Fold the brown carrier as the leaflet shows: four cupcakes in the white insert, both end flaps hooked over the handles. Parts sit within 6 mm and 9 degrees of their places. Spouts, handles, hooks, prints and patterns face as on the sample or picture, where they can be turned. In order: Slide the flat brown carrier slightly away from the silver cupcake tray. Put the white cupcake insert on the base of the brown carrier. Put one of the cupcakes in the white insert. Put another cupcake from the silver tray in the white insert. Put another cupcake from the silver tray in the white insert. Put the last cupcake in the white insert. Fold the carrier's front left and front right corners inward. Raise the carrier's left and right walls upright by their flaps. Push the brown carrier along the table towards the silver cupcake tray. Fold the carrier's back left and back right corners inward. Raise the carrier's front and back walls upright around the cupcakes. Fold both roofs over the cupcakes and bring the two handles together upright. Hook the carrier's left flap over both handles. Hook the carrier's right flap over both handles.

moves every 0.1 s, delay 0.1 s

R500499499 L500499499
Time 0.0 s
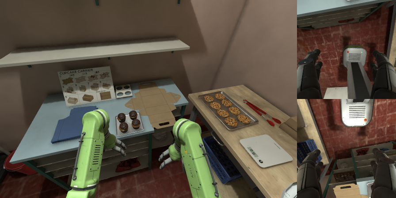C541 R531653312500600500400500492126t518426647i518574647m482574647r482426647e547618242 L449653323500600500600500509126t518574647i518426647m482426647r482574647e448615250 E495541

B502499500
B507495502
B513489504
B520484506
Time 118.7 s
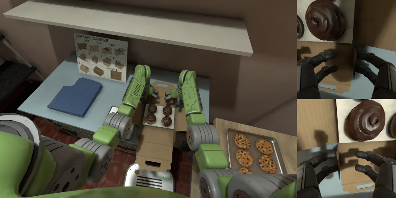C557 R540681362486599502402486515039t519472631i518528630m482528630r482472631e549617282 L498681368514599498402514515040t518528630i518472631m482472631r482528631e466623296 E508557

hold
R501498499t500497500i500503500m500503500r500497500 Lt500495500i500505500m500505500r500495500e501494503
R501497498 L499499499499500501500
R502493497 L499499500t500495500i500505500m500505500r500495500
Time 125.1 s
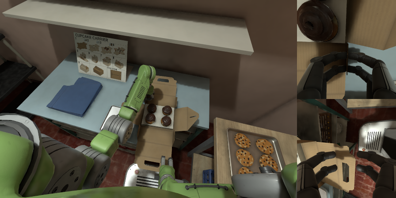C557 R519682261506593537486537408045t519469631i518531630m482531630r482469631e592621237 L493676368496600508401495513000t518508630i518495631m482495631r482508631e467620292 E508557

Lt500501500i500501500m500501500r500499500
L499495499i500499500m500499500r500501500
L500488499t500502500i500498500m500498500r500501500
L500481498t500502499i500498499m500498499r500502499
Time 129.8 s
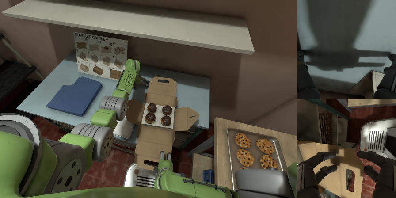C557 R519685268506593536484537408045t519469631i518531630m482531630r482469631e590624229 L474685401498597522400500492126t518601627i518398629m482398629r482602629e461612312 E508557

R500461506 L506491496499504492500
R501460508 L504489497497507490500
R501461511 L503489496496509490500
R502463514 L503487496495510492500
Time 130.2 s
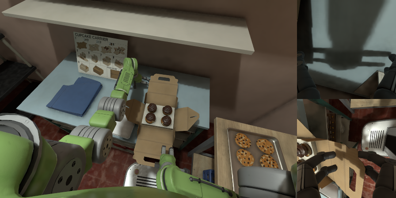C557 R519669272506593537485537408045t519469631i518531630m482531630r482469631e588621225 L477681399511597519401512498126t518601627i518398629m482398629r482602629e460613311 E508557

R502469514 L502488496495509494500
R502479511 L502491497496506496500
R501488506 L500495497498503498500
hold
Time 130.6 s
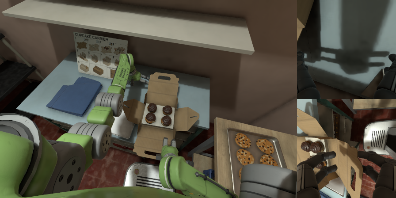C557 R520657277506593537484537408046t519469631i518531630m482531630r482469631e583619220 L479677398520597512402519508126t518601627i518398629m482398629r482602629e458609314 E508557

Li500499499
R500500499
hold
R500498501i500500501 L501498498499502499500
R500493504e492504498 L503496498498503499500
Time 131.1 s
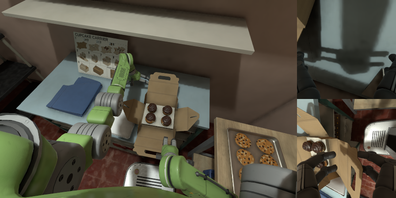C557 R520657278506593537485537409046t519469631i518531630m482531630r482469631e582619220 L478677398521597511402520509126t518601627i518398629m482398629r482602629e457609314 E508557

R501486510e485506497 L504493497497505498500
R502478517500501500500e476507497 L504489495495507497500i500499499
R504473524i500500499e468507499 L503486492494507496500
R504473527m500500501e466504503 L502486488493504495500e499492505
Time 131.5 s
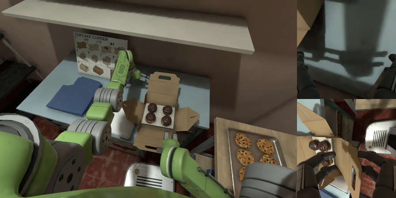C557 R521650283506593537484537409046t519469631i518531631m482531630r482469631e576620219 L480673396525597504404524516126t518601627i518398629m482398629r482602629e457605317 E508557

R504478525 L500488487494502496500
R503486518 L500491490495501497500
R502492509i500499500m500499500 L500494493i500499499
R501496503
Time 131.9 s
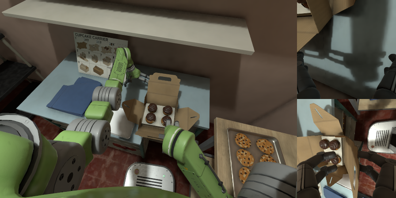C557 R523642293507593536484537408047t519469631i518532631m482532631r482469631e565621220 L481670392530595495406530517126t518601627i518398629m482398629r482602629e456604318 E508557

hold
Li500500499
hold
R500497502t500496504i500504505m500505505r500495505 L500498498
R501493508t500493509i500510512m500509511r500489512 L501495495500501499500i500497497
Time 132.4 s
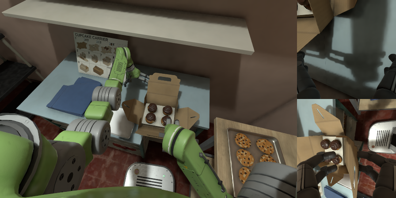C557 R523642294507593537484537409046t519469631i518531631m482531631r482469631e564621221 L481669392530595495406530517126t518601627i518400630m482398629r482602629e456603318 E508557

R502490512500501500500t500487515i500512515m500511514r500489514 L502493493i500495496
R503488513t500485511i500519512m500516510r500484510 L500493492500500499500i500494495
R503488513t500483506i500518505m500519505r500483505 L499494490i500494495
R503489513t500483502i500518501m500524502r500481502 L499495489500500499500
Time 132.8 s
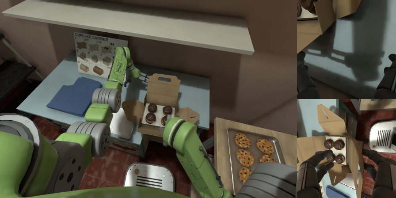C557 R524638299507593536483537409074t519456645i518546646m482545645r482455645e560619223 L481667389531595495407531517126t518601627i518399630m482398629r482602629e456605316 E508557

R502490512t500483500i500513499m500524499r500484500 L499496489499501498500i500495496
R502490512i500509500m500512500r500490500 L499496490i500496496
R503490514i500505500m500500499 L499496490
R503491514m500494501 L499497489500500499500
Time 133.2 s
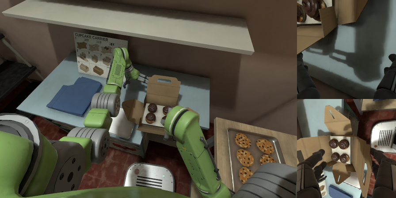C557 R525633305507593536483537409114t519436647i518566647m482572646r482435646e555617227 L481665385533594494407533517126t518601627i518396627m482398629r482602629e455607312 E508557

R503493514 L499497489i500497497
R503494514i500499500 L499497489
R503495515i500498500 L498497489
R503495515m500498500 L498498489
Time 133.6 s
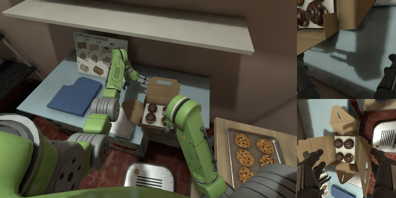C557 R526630311507593536483537409118t519434646i518568647m482567646r482434646e552615232 L480664381534594494408534517126t518601627i518398629m482398629r482602629e455610308 E508557

R503496515 L499498489
R503496516m500499500 L499498489
R503497516 L499498489
R503498515 L498499489
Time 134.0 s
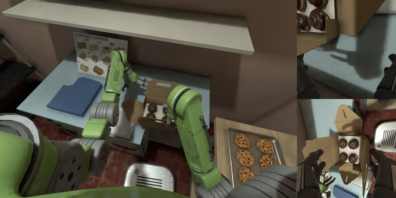C557 R527629318507593536483537409116t519434646i518566647m482566646r482434646e549614238 L480664377534594494408534517126t518601627i518397628m482398629r482602629e454612304 E508557

R503498515 L498499489
R503498515 L498499490
R504498515 L499499489
R504499515 L499500489
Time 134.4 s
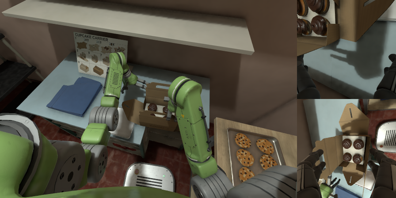C557 R529628326507593536483537409116t519434646i518566647m482566646r482434646e546614243 L479664373534594494408534517126t518601627i518397628m482398629r482602629e454614300 E508557

R503499515 L498501489i500497497
R503499515 L498500490
R503499511 L499500492
R502500505
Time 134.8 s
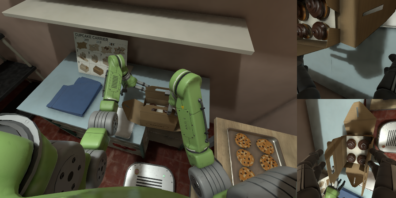C557 R530628333507593536483537409116t519434646i518566647m482566646r482434646e545614249 L478664368534594494408534517126t518601627i518397628m482398629r482602629e453616296 E508557

L500499498
hold
R500499498
R500501500498500501500t500506500i500494500m500494500r500506500
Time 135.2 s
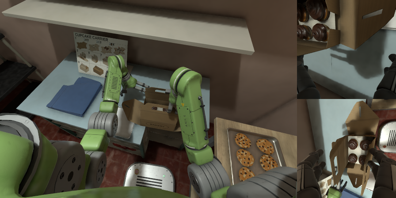C557 R530628334507593536483537409116t519434646i518566647m482566646r482434646e545614250 L478664367534594494408534517126t518601627i518397628m482398629r482602629e453616295 E508557

R500505503493500502500t500511500i500489500m500488500r500512500
R501508506489500502500t500511500i500488500m500488500r500512500
R502508507487500502500t500508500i500488500m500488500r500512500e497488522
R501510504487500502500t500505500i500488500m500500501r500512500 Li500498498
